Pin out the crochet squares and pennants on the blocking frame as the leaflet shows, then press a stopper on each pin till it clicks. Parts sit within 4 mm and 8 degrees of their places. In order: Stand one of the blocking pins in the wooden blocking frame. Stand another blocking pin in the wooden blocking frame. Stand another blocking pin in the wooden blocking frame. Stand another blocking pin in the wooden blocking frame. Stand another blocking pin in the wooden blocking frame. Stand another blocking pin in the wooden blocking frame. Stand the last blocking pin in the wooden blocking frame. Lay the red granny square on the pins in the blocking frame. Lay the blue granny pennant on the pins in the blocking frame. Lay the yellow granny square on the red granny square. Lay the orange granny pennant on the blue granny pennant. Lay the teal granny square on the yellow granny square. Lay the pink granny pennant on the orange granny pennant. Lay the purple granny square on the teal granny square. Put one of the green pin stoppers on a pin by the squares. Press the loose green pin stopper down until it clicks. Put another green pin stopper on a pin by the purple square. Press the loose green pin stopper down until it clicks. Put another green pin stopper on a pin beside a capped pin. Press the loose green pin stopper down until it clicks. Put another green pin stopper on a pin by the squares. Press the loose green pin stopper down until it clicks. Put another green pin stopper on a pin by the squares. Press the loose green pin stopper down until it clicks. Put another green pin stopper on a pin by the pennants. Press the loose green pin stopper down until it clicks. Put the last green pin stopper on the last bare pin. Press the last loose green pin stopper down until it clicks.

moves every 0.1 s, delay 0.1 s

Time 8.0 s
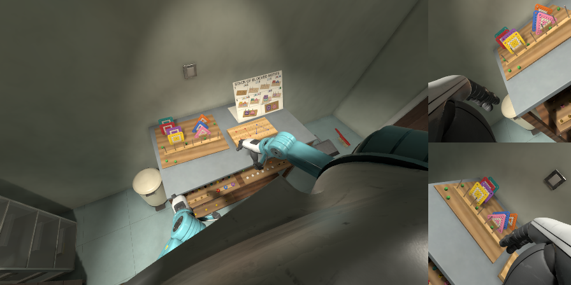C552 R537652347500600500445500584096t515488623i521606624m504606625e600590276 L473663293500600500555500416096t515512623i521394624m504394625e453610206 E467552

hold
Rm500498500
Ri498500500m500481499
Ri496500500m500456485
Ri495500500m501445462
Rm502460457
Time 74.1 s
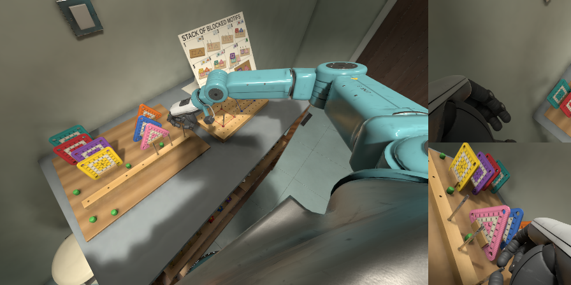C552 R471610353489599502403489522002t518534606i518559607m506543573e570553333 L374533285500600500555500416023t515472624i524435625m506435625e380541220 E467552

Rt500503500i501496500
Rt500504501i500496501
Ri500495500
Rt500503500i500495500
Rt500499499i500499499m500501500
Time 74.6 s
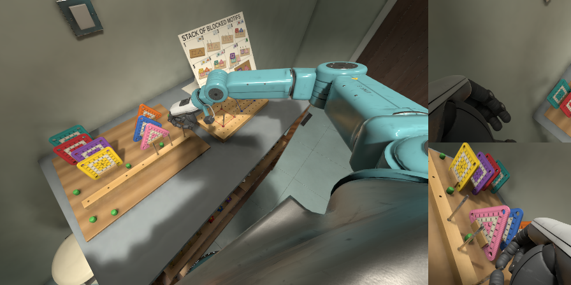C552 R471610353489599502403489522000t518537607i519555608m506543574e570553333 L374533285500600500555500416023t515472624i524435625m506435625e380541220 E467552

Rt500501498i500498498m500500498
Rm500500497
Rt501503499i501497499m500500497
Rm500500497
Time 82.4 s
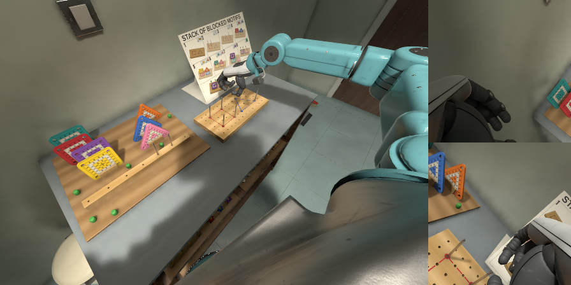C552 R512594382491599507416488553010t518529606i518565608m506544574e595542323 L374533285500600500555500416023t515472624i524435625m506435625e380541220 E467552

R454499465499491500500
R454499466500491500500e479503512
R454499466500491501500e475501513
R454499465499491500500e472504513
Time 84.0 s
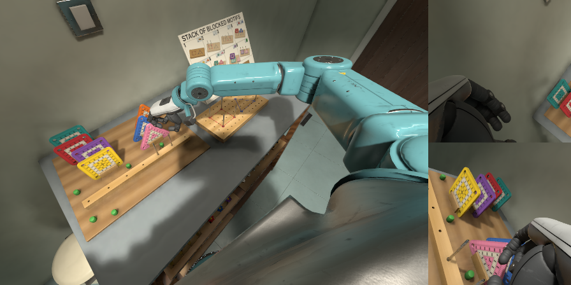C552 R460601343490599503403489521010t518529606i518565608m506544574e561551335 L374534285500600500555500416023t515472624i524435625m506435625e380541220 E467552

R500520500t500503501i500497500
R500523500t500505500i501495500
R500519499i501495500
R500511500
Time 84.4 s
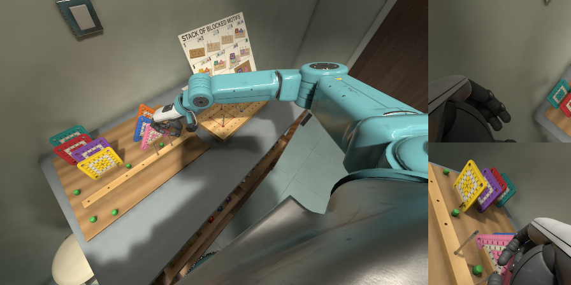C552 R460609343489599502403489521005t518533606i518561608m506544574e561554334 L374534285500600500555500416023t515472624i524435625m506435625e380541220 E467552

R500505500i500498500
Rt500499500
Rt500499499i500497498m500500499
Rt500501500i500497500m500500501
Rt500504500i501495500m500500501
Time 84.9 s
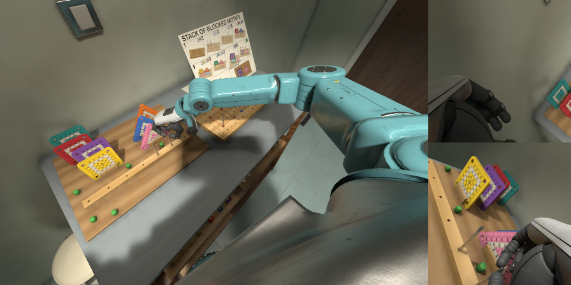C552 R460611343489599502403489521002t518534606i519558608m506544574e561556334 L374534285500600500555500416023t515472624i524435625m506435625e380541220 E467552

hold
Rt500504500i501495500
Rt500498500i500499500
Rt500500499i500498498m500500498
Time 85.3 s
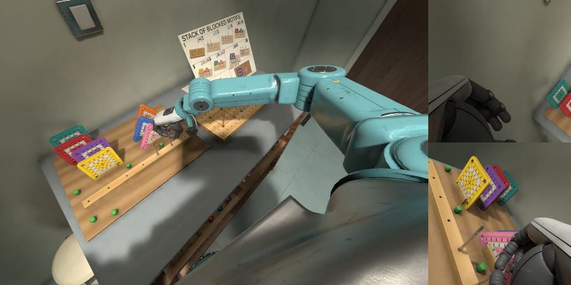C552 R460611343489599502403489521000t518537606i519554608m506544575e561556334 L374534285500600500555500416023t515472624i524435625m506435625e380541220 E467552

Rt500501498m500500497
Rt500503499i500498499m500500497
Rm500500497
Rm500500497
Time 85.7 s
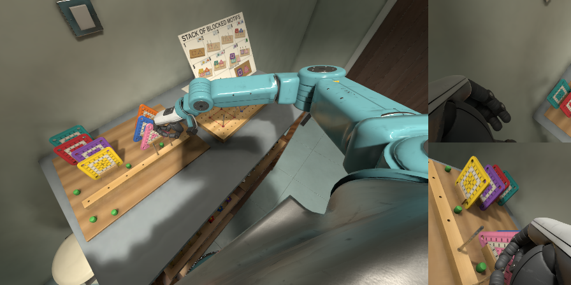C552 R460611343489599502403489521000t518536606i519553607m507544572e561556334 L374534285500600500555500416023t515472624i524435625m506435625e380541220 E467552

Ri500498499m500500497
Rt500503499i500497499m500500497
R500498500m500500497
R500490500
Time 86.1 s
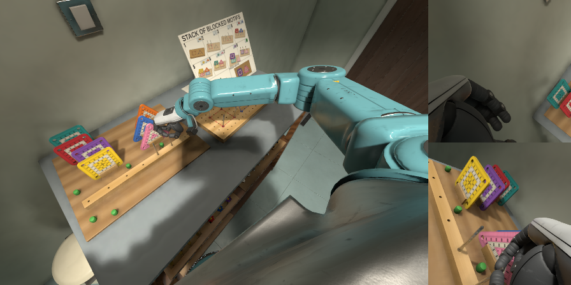C552 R460611343489599502403489521000t517537606i519553608m507544568e561556334 L374534285500600500555500416023t515472624i524435625m506435625e380541220 E467552

R500480500
R500469500
R502461501
R509458510500502500500e509477504
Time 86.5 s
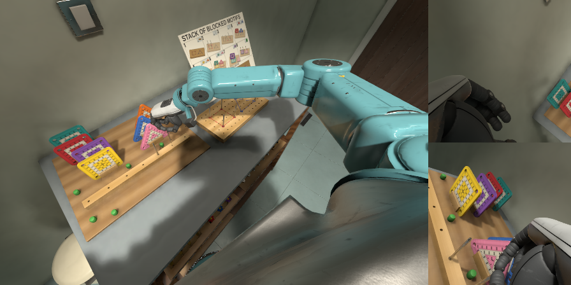C552 R460601343488599502403488521000t517537606i519553608m507544566e562553334 L374534285500600500555500416023t515472624i524435625m506435625e380541220 E467552

R519461520500505500500
R529475530500507500500
R535488538500509500500
R539497541500510499500
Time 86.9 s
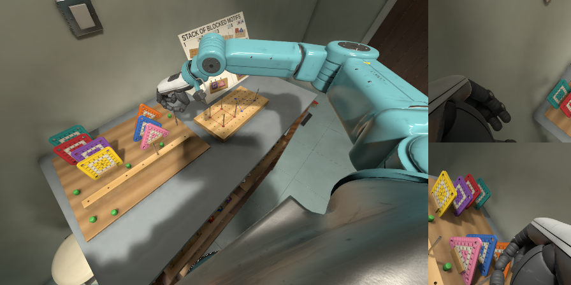C552 R470587352488599503405488529000t517537606i519553608m507544566e569544335 L374533285500600500555500416023t515472624i524435625m506435625e380541220 E467552

R539498542500510499500
R539499542500510500500
R539498542500510500500e519493493
R539498542500510500500
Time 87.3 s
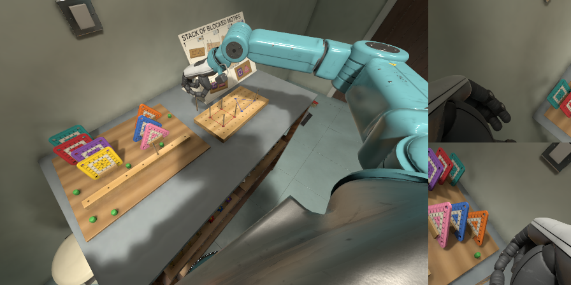C552 R486586370489599504410488543000t517537606i519553608m507544566e579543331 L374533285500600500555500416023t515472624i524435625m506435625e380541220 E467552

R539497542500511500500
R539498541500511499500
R539498541501510499500
R539498542501510500500
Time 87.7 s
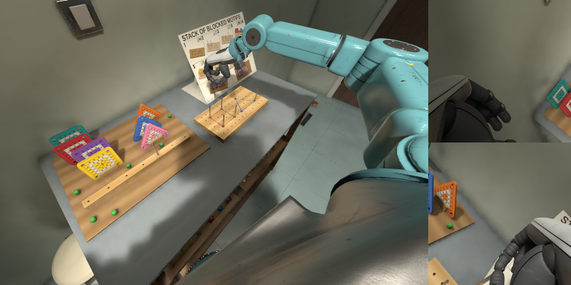C552 R503585388491599506418489556000t517537606i519553608m507544566e585542329 L374533285500600500555500416023t515472624i524435625m506435625e380541220 E467552

R539499542500510500500
R538507540500510500500
R534517537501509500500
R526531528501507499500e492508503
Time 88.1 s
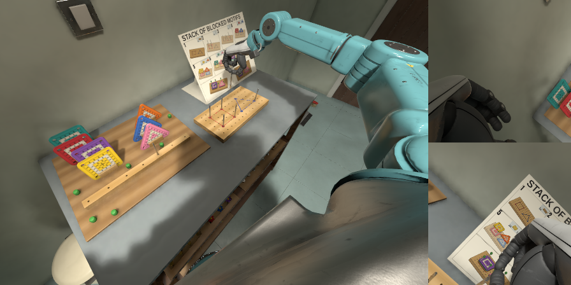C552 R520587405491599507427489567000t517537606i519553608m507544566e585542329 L374533285500600500555500416023t515472624i524435625m506435625e380541220 E467552

R517540519501505499500e491511503
R508537509
R503528503
R500514500
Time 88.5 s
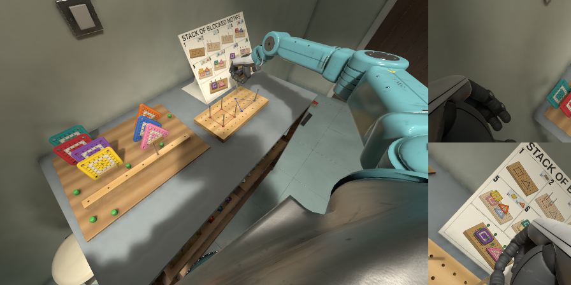C552 R526601412492599508430489571000t517537606i519553608m507544566e582547330 L374533285500600500555500416023t515472624i524435625m506435625e380541220 E467552

R500505500500501500500
hold
hold
hold
R500501500499500501500
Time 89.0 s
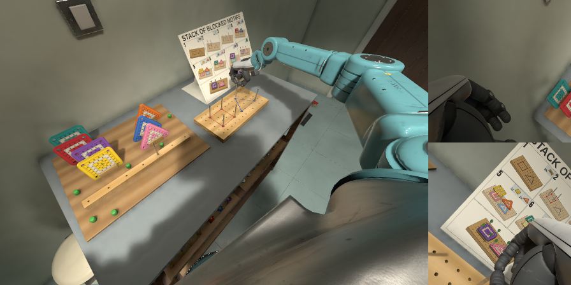C552 R526604412492599508431489571000t517537606i519553608m507544566e581548330 L374533285500600500555500416023t515472624i524435625m506435625e380541220 E467552

R500502500498500501500
R500502500497500501500
R500502500497500501500
hold
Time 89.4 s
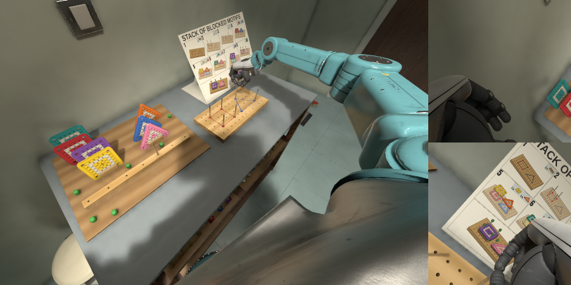C552 R526604412491599506431490572000t517537606i519553608m507544566e580549330 L374533285500600500555500416023t515472624i524435625m506435625e380541220 E467552

hold
R500502500
R500505500
R500506500
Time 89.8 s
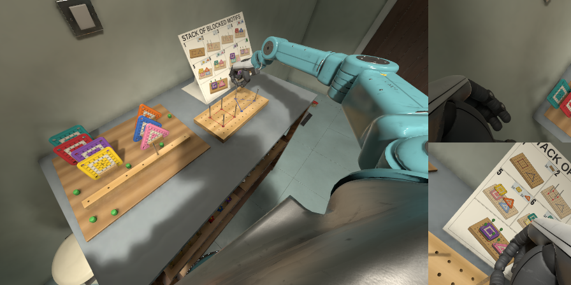C552 R526605412491599504431490572000t517537606i519553608m507544566e579549330 L374533285500600500555500416023t515472624i524435625m506435625e380541220 E467552

R500506500
R500505500
R500506500
R500506500
